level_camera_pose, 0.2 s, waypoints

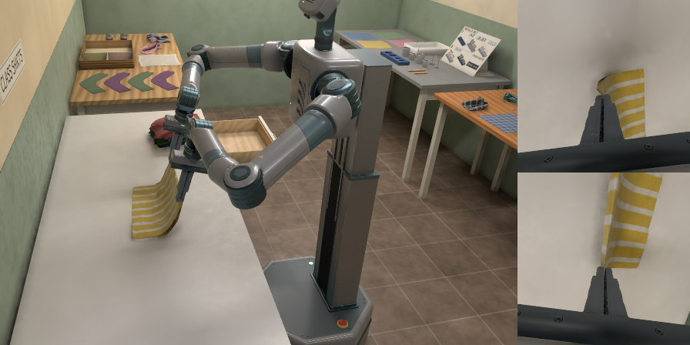R -306 888 1692, -27 96 -7, -93 -28 -23, 2. L -234 889 1400, -28 96 -7, -93 -28 -23, 2. Base. Camera 1805, 2 49 87, 100 -4 0
R424722673473596493407472477002 L442722600472596493407472477002 B500500500

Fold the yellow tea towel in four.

R430727674469595492408468477000 L448727601468595492408467477000
